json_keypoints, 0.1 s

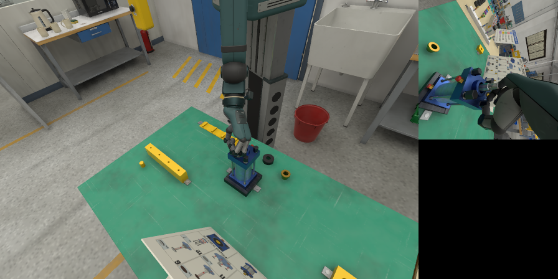R 391 474 171, 43 -3 -90, 7 100 0, 4, tips 17 32 106, 18 60 108, 6 44 74. Base. Camera 581 817 645, -24 -65 -72, -89 45 -11
{"arm": {"points": [339.6, 477.9, 278.9, 390.6, 462.2, 170.7, 392.4, 486.4, 170.7], "thumb": [17.4, 32.3, 106.5], "index": [18.1, 59.7, 108.2], "middle": [6.2, 43.5, 73.9]}, "base": [0.0, 0.0, 0.000]}

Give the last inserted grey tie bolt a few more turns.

{"arm": {"points": [339.7, 477.8, 279.1, 390.8, 464.3, 170.9, 392.3, 484.2, 171.0], "thumb": [18.9, 44.1, 99.6], "index": [20.5, 46.6, 100.0], "middle": [6.2, 43.5, 71.9]}, "base": [-0.1, 0.0, 0.000]}
